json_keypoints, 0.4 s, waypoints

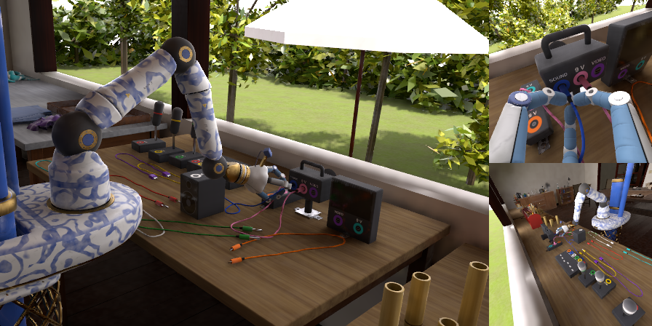R 647 -164 856, 87 -36 -34, -50 -63 -59, 12, tips 0 -15 133, 12 7 132, -12 7 132. Base. Camera -429 -1058 1376, 67 68 -31, 72 -69 5
{"arm": {"points": [543.3, -120.6, 896.6, 655.2, -154.2, 865.0, 639.2, -174.3, 846.0], "thumb": [0.0, -14.6, 132.8], "index": [11.7, 6.7, 132.4], "middle": [-12.2, 6.6, 132.4]}, "base": [0.0, 0.0, 0.000]}

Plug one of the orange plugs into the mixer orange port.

{"arm": {"points": [540.2, -120.5, 897.3, 653.2, -152.8, 867.1, 635.2, -175.5, 845.6], "thumb": [0.0, -15.4, 132.9], "index": [14.2, 8.1, 132.5], "middle": [-14.4, 8.6, 132.6]}, "base": [0.3, 0.0, 0.000]}
